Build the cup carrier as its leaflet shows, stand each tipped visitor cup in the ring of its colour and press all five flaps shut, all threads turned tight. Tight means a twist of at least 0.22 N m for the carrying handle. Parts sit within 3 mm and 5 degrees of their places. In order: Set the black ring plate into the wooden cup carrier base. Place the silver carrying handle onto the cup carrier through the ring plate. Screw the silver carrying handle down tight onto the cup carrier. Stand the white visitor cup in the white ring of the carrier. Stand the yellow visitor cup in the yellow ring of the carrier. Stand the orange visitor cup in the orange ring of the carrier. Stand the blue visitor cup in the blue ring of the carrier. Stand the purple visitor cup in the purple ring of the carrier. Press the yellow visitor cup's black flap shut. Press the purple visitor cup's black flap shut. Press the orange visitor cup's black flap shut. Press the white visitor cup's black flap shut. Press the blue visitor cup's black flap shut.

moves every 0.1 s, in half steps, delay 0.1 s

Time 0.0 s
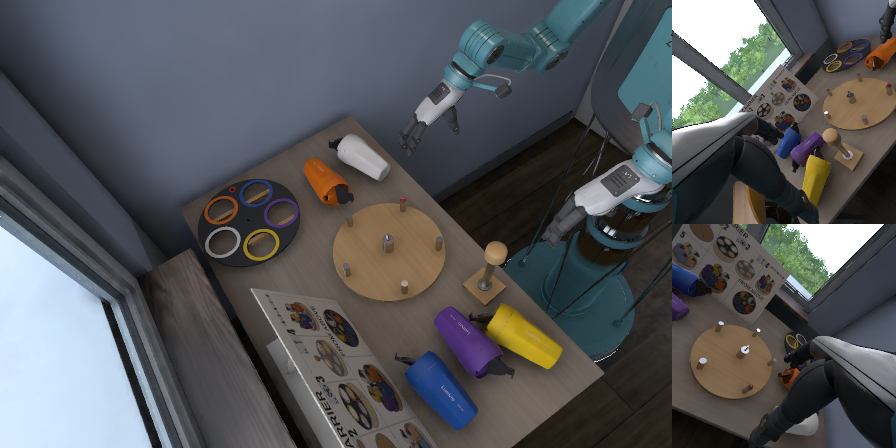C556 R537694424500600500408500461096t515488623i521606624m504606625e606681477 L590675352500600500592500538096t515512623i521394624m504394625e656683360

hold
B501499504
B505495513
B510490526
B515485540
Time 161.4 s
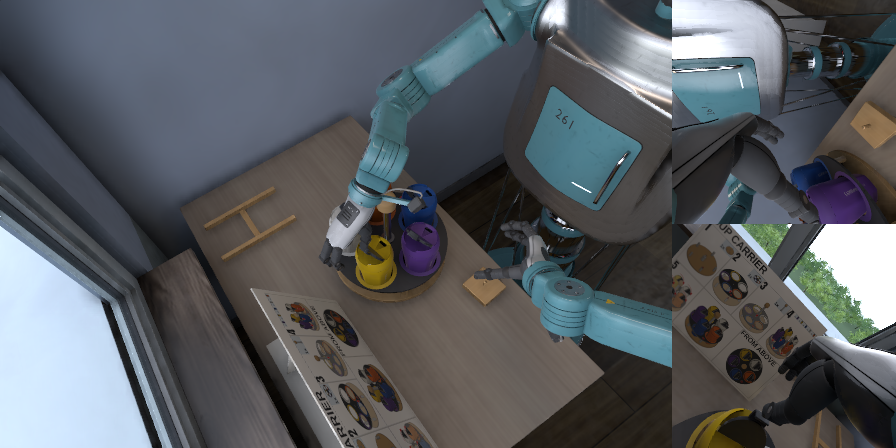C556 R491701359500600500421500439045t515517625i521577626m504577625e522676442 L561706358437562547439499421096t515512623i522394624m504393625e634652287

Rt500506500i500494500m500495500
Rt500505500i500494500m500495500
Rt500505500i500494500m500495500
Rt500506500i500494500m500495500
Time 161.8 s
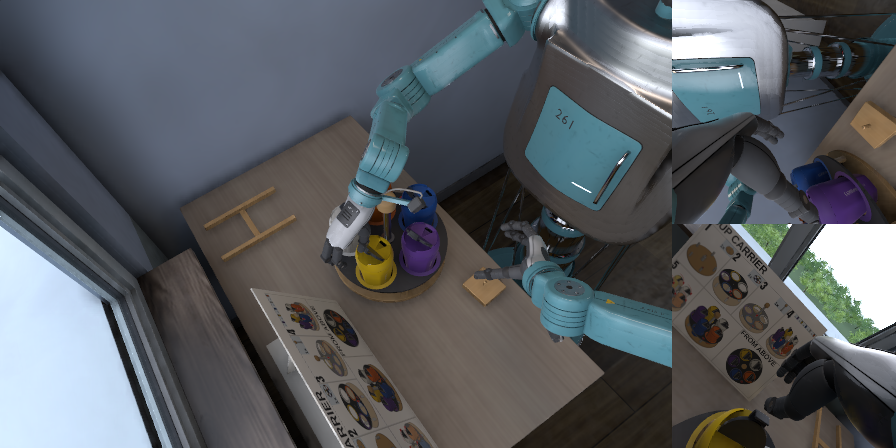C556 R491701359500600500421500439031t515524625i521570626m504571625e522676442 L561706358437562547439499421096t515512623i522394624m504393625e634652287

Rt500506500i500494500m500495500
Rt500506500i500494500m500495500
Rt500506500i500494500m500495500
Rt499506500i500494500m500495500
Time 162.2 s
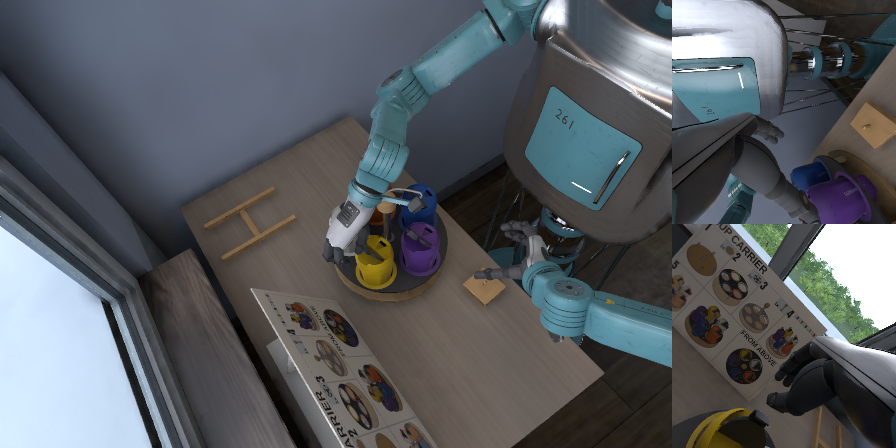C556 R491701359500600500421500439017t516531625i521562626m504564625e522676442 L561706358437562547439499421096t515512623i522394624m504393625e634652287

Rt499506500i500494500m500495500
Rt500506500i500494500m500495500
Rt500506500i500493500m500495500
Rt500506499m500495500
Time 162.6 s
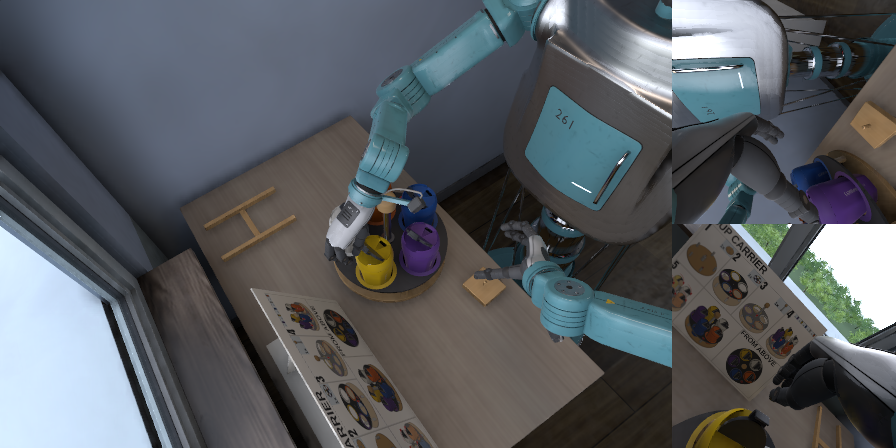C556 R491701359500600500421500439003t515538625i521555626m504558625e522676442 L561706358437562547439499421096t515512623i522394624m504393625e634652287

Ri500496499m500495500
Rm500495500
Rt501505498i500495498m500499499
hold
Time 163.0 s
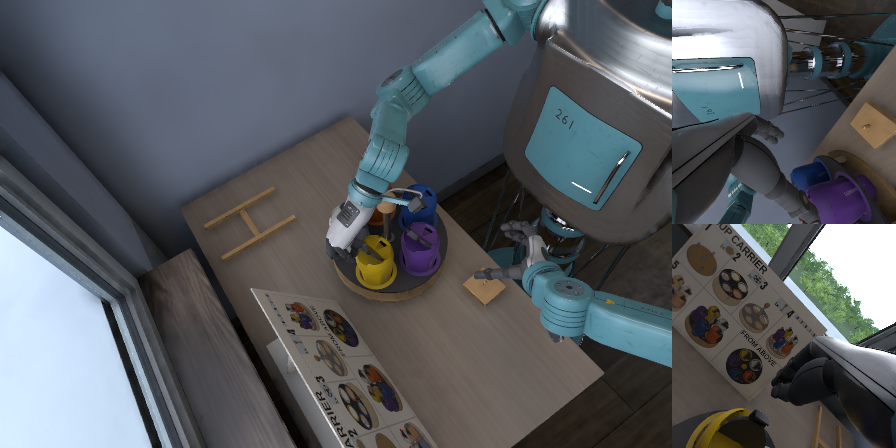C556 R491701359500600500421500439000t515542625i521552626m504552626e522676442 L561706358437562547439499421096t515512623i522394624m504393625e634652287

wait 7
Rt500503499i499497499
hold
hold
R500526500
R501550501
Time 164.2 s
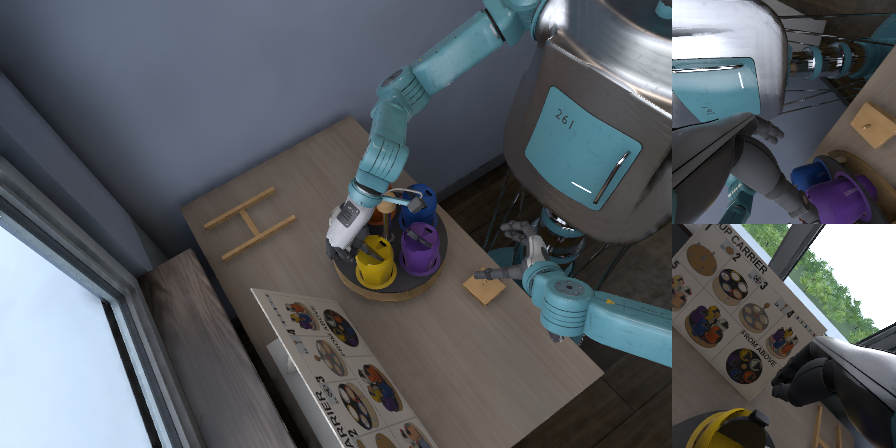C556 R491701358500600500421500439000t514542624i521552626m504553625e523677442 L561706358437562547439499421096t515512623i522394624m504393625e634652287

R501552501
R501536501
R503518503
R504504504
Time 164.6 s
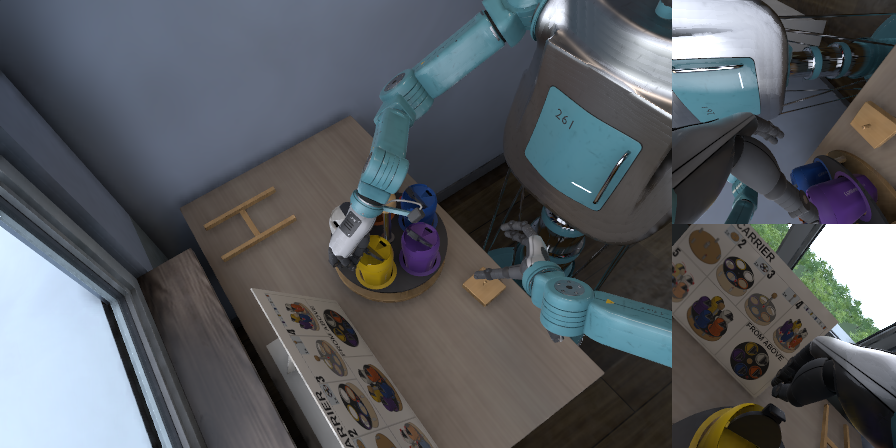C556 R491711359500600500421500439000t514542624i521552626m504553625e525681444 L561706358437562547439499421096t515512623i522394624m504393625e634652287

R507492507
R514484511
R518480516
R520480520
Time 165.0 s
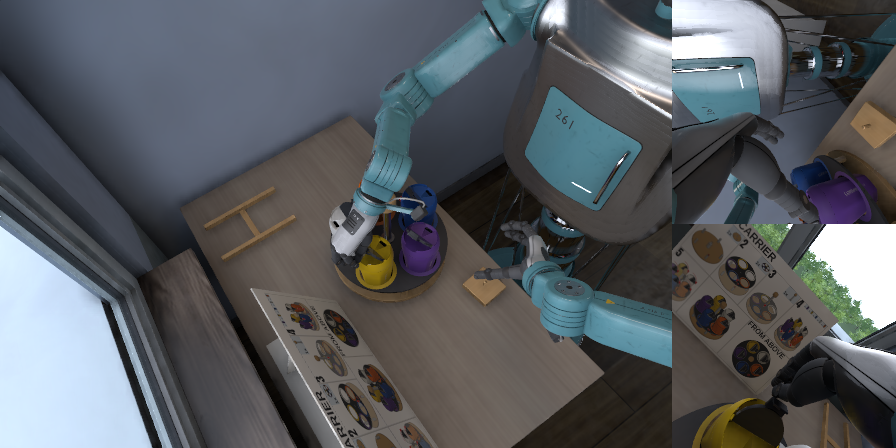C556 R493709361500600500421500439000t514542624i521552626m504553625e524681446 L561706358437562547439499421096t515512623i522394624m504393625e634652287

R525486526
R531494528
R535506533e501510533
R541516536
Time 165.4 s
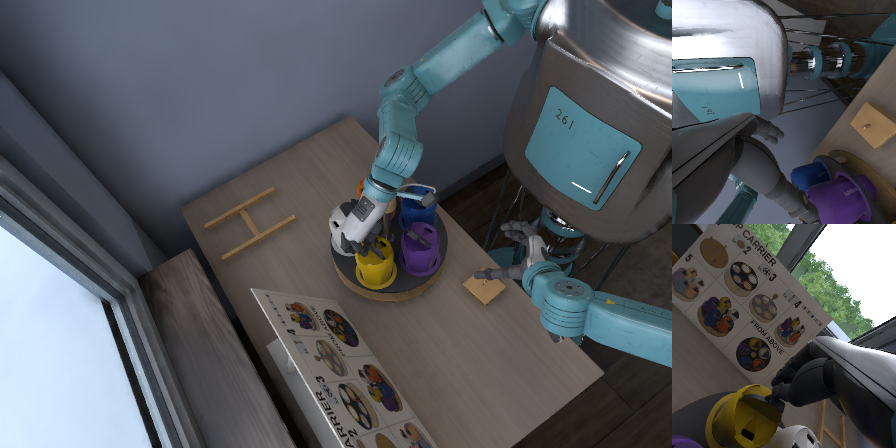C556 R499707366500600500421499439000t514542624i521552626m504553625e525683452 L561706358437562547439499421096t515512623i522394624m504393625e634652287

R539524534
R534530531
R521528519
R506520506
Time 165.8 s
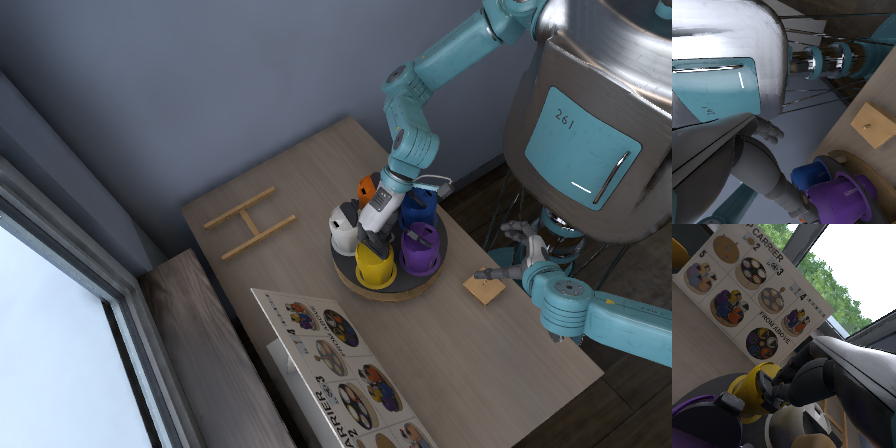C556 R507712373500600500421499439000t514542624i521552626m504553625e527687459 L561706358437562547439499421096t515512623i522394624m504393625e634652287

R500512500
R500506500t501509497i499493497m500498499
R499490499t503521491i498485493m501494497
R499470499501498499500t505532483i498478488m501490495
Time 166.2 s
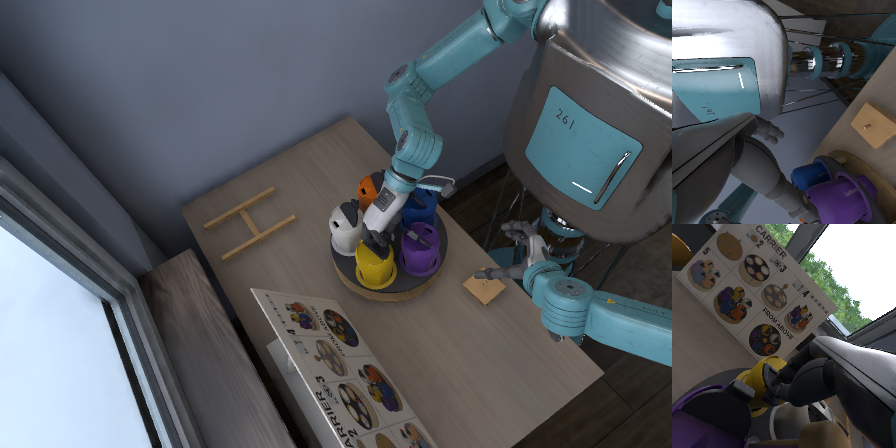C556 R507713374500600500421500439000t514543624i521551625m504553624e527686459 L561706358437562547439499421096t515512623i522394624m504393625e634652287

R506444494500488500500i499477488
R516434487500478500500t507531483i499477488
R531452472500472500500t507530484
R544480462500472500500 L500500500
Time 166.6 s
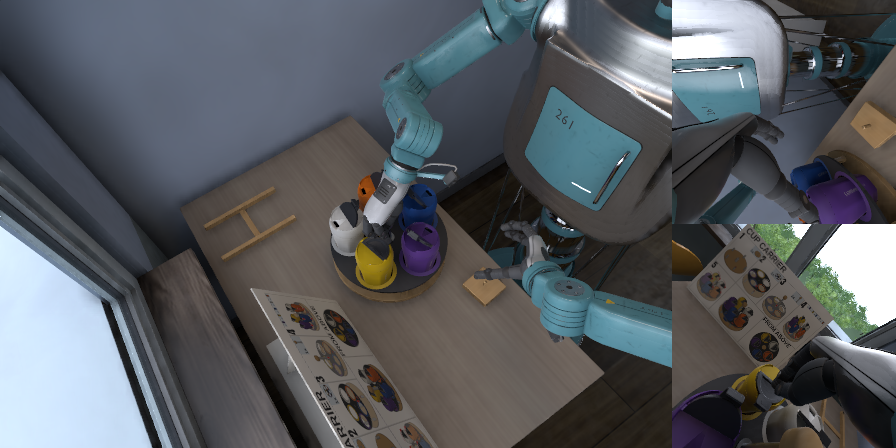C556 R509702372500600500428500431000t513547623i521549625m505552624e524682455 L561706358437562547439499421096t515512623i522394624m504393625e634652287

R543498463500478500500i497479489
R531508475500484500500t505525486i497482491m500492496
R517530489t504518490i498486493m499495497
R506550497t503510495i499491497m499498499e510516516
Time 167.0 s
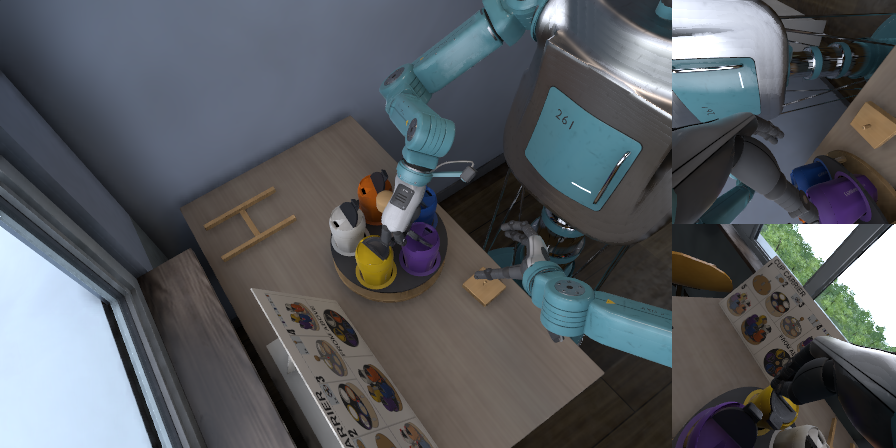C556 R517702365500600500439500421000t513547623i521549625m504552624e525684451 L561706358437562547439499421096t515512623i522394624m504393625e634652287

R501550501t502503498i501497499m500501500
R503538503t502498500i503499500m500503501
R503518503i501500500
R503504503m500501501
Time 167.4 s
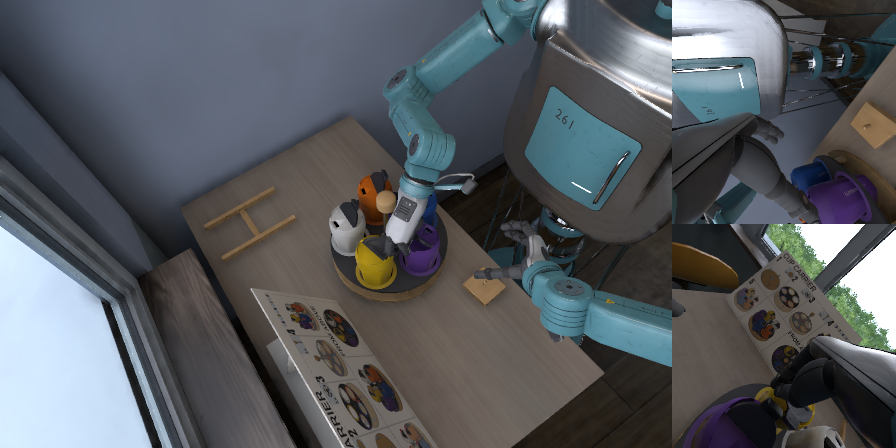C556 R518711365500600500439500421000t512543623i522549625m503554625e527686454 L561706358437562547439499421096t515512623i522394624m504393625e634652287

R506492509
R511484514
R517480517
R518478518m500499499
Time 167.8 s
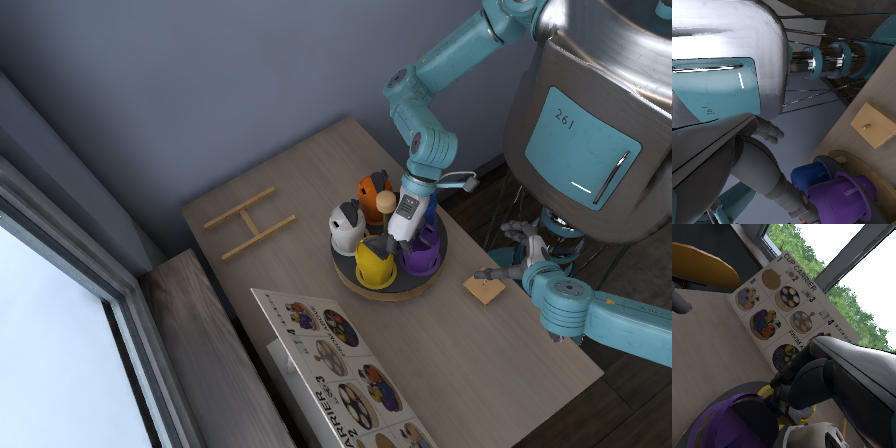C556 R520709367500600500439500421000t512542623i523549625m503555625e527686456 L561706358437562547439499421096t515512623i522394624m504393625e634652287

R522484523
R527494530
R534506537t502502499
R538516538m501500500
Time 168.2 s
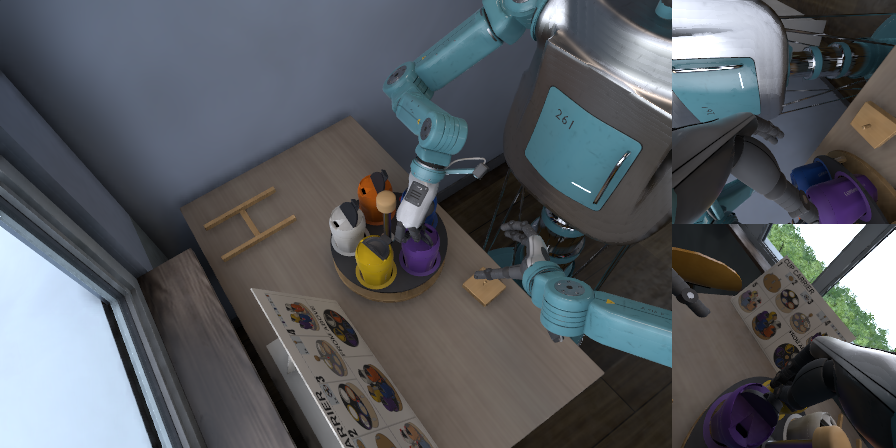C556 R525707373500600500439500421000t512542623i523549625m503554625e527687460 L561706358437562547439499421096t515512623i522394624m504393625e634652287

R537524537
R531528534
R520526520
R507522507
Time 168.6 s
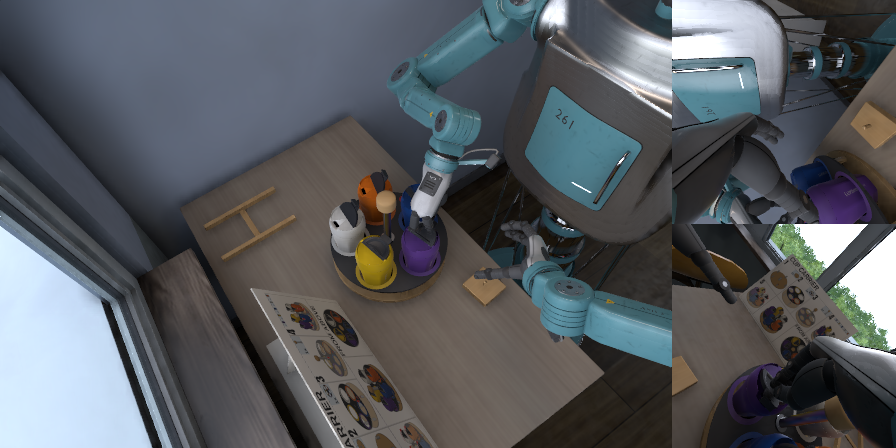C556 R532712380500600500439500421000t513542623i523549625m504554625e530690467 L561706358437562547439499421096t515512623i522394624m504393625e634652287

R500514500
hold
Rt503514495i499493496m500496498
Rt505526488i497485492m500492496
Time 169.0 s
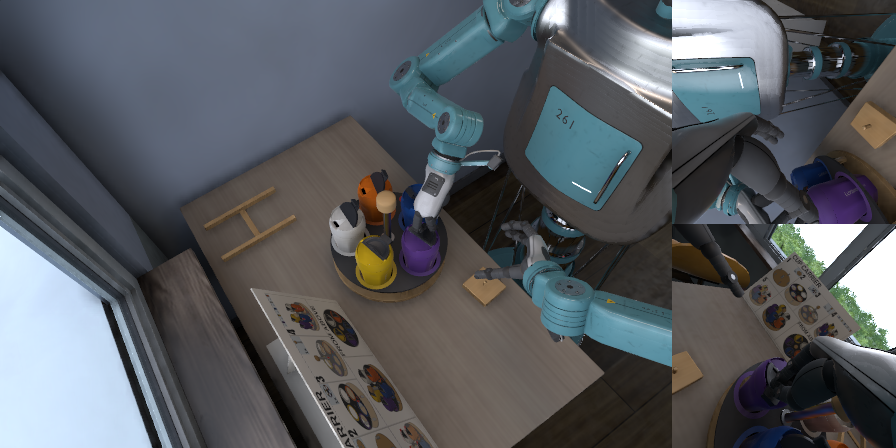C556 R532713381500600500439500421000t513543622i523548625m504553624e531690467 L561706358437562547439499421096t515512623i522394624m504393625e634652287

Rt506532484i497481489m500490495
Ri497483490
Rt507527486
Rt508526486
Ri498484491
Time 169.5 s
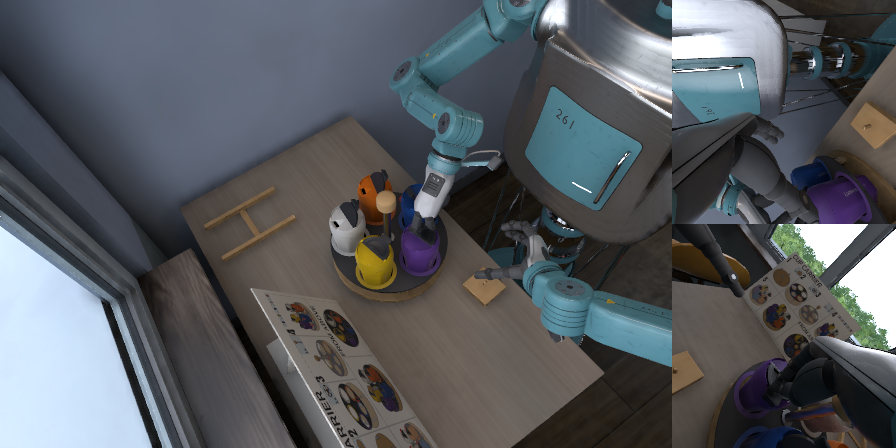C556 R533713381500600500439500421000t512550621i521545623m503553624e531690467 L561706358437562547439499421096t515512623i522394624m504393625e634652287

hold
Ri498483491
Rt506519490i499487494m502493497
Rt504512494i500493496m501496498
Rt503505498i501497499m501498500
Rt502497500i502503501m500501501
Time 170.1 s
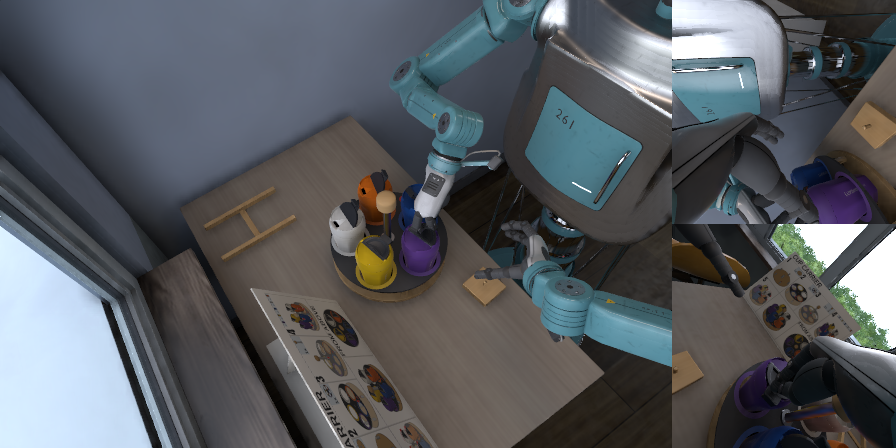C556 R533713381500600500439500421000t513550621i524544623m503553624e531690467 L561706358437562547439499421096t515512623i522394624m504393625e634652287

Rt501495501i499505502
Rm499502501
R497500500500498500500t501498500i501503501
R497480503500496500500
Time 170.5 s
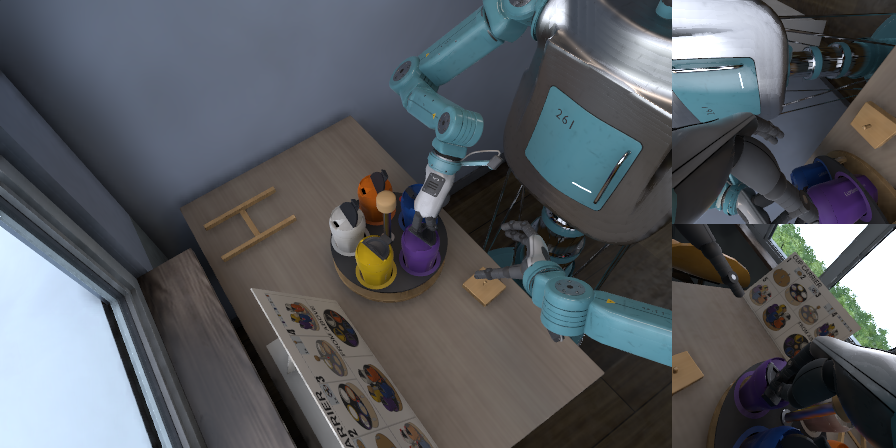C556 R533713381500600500439500421000t512546621i522547624m503554625e531690467 L561706358437562547439499421096t515512623i522394624m504393625e634652287

R496460504500492500500m500501501
R494450511501480499500t501498501
R491452520501470499500
R487464530500464500500
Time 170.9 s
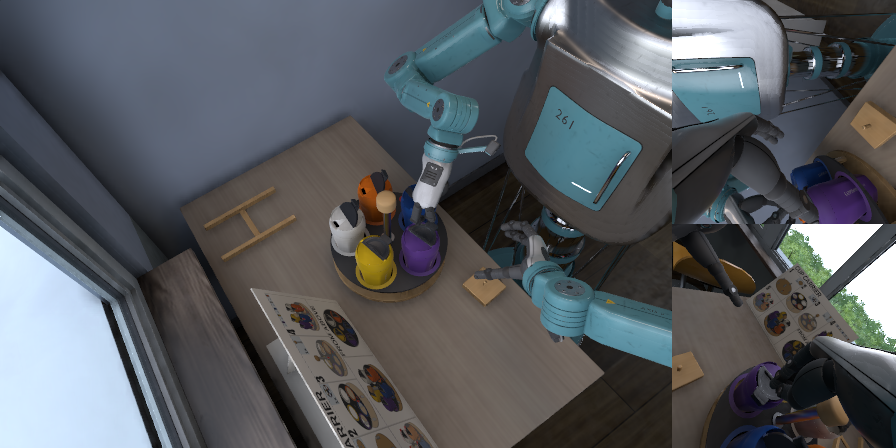C556 R531704383500600500450500413000t512546621i523548625m503555626e527685469 L561706358437562547439499421096t515512623i522394624m504393625e634652287

R483476537500462500500
R481488544500462500500m500499500
R478496547500462500500
R478500549501462499500m501499500
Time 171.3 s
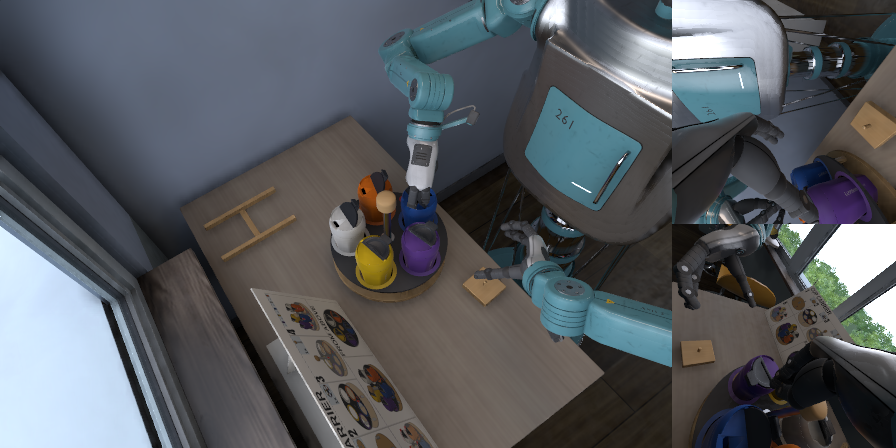C556 R527701392499600500477500403000t512546621i523548625m503555626e525678483 L561706358437562547439499421096t515512623i522394624m504393625e634652287

R477500548500462497500
R477500548499464499500m501499499
R478500549500464500500
R478500549500462500500
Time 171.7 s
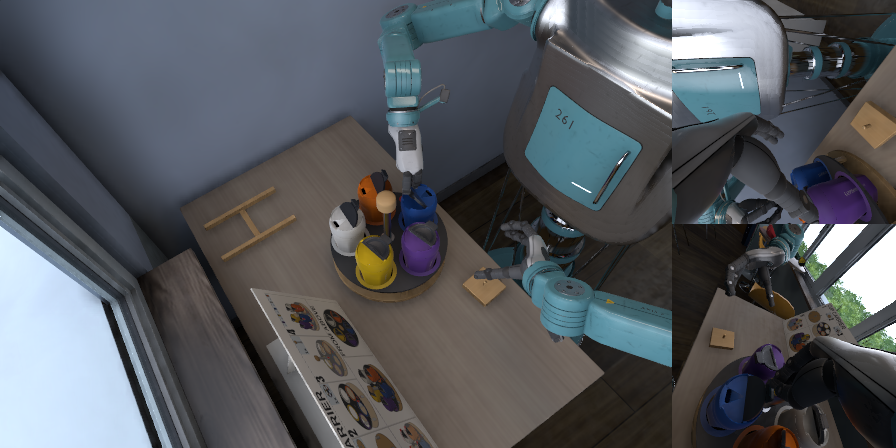C556 R523701402500600500504500400000t512546621i523549625m504555625e527670495 L561706358437562547439499421096t515512623i522394624m504393625e634652287

R477500548500462500500
R477502548500464500500
R479502544500466500500m500498499
R486504534500472500500
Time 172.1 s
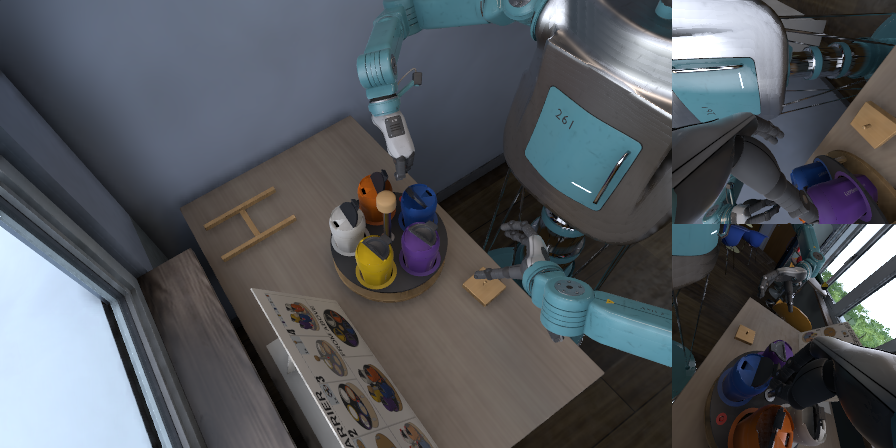C556 R518701412500600499530499405000t512546621i524549625m504555625e528665502 L561706358437562547439499421096t515512623i522394624m504393625e634652287

R491510523500482500500
R494532511503492500500
R496550504e503508500
R497550500
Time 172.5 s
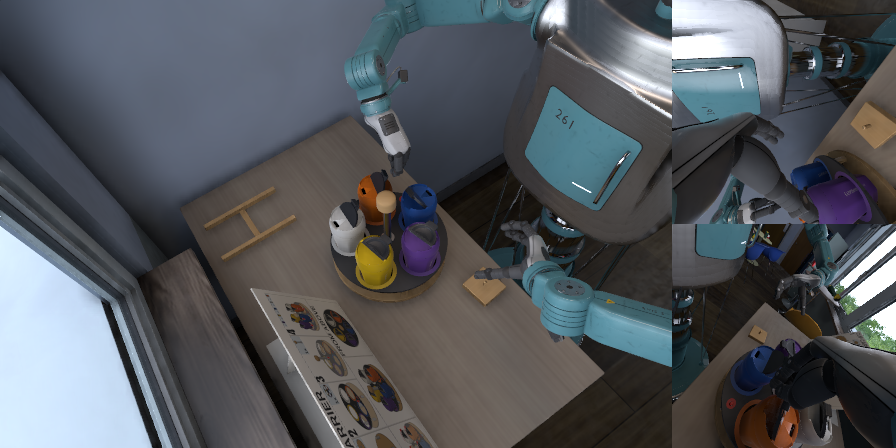C556 R517707415500600500538500407000t512546621i524549625m504554625e529666503 L561706358437562547439499421096t515512623i522394624m504393625e634652287

R497536500
R497516500
R494500497
R490490496
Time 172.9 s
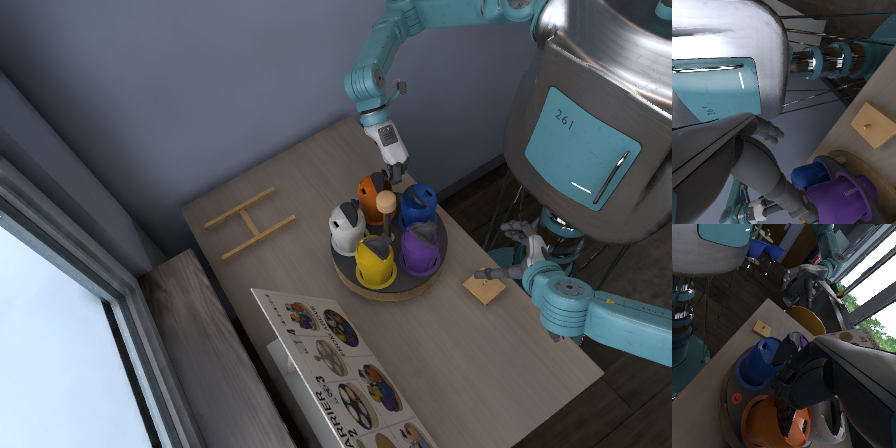C556 R516711415500600500538500407000t512546621i524549625m504554625e530667502 L561706358437562547439499421096t515512623i522394624m504393625e634652287

R484484496
R479480493
R475480491t502499501
R469486491
